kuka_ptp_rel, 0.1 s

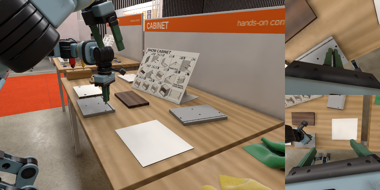R joints 152 61 -78 111 104 -103 41, 473 -300 1094, 33 7 -94, 21 -98 0, 110. L joints 123 -3 -90 73 90 -90 29, 516 -85 831, 0 -1 -100, -73 -68 1, 6. Torso joints 306. Base. Camera 273 -886 1139, 45 83 -33, 88 -48 1

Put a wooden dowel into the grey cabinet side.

L: PTP_REL {A1 -0.19, A2 -0.69, A3 -0.02, A4 -0.67, A5 -0.21, A6 0.18, A7 0.36}
L: GRIP(0.4)
